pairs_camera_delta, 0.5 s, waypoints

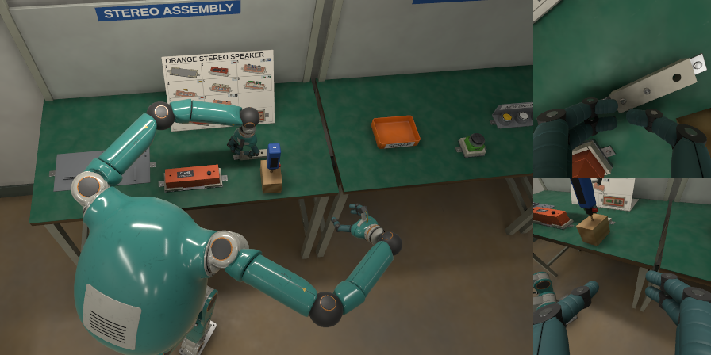R 264 128 1647, -45 -31 84, 85 -42 30, 62, tips 0 -40 145, 12 39 147, -12 39 147. L -93 -95 1869, -14 48 87, 91 40 -7, 9, tips 0 14 129, 12 -13 130, -12 -13 130. Base. Camera 1591, 5 -51 -86

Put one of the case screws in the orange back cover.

R: position x=+0 y=+0 z=+0 grip=+1 thumb thumb_x=+0 thumb_y=+0 thumb_z=+0 index index_x=+0 index_y=+0 index_z=+0 middle middle_x=+0 middle_y=+0 middle_z=+0 | L: position x=-2 y=+10 z=+15 grip=+1 thumb thumb_x=+0 thumb_y=+0 thumb_z=+0 index index_x=+0 index_y=+0 index_z=+0 middle middle_x=+0 middle_y=+0 middle_z=+0 | base forward=+0 left=+0 turn_left=+0.0
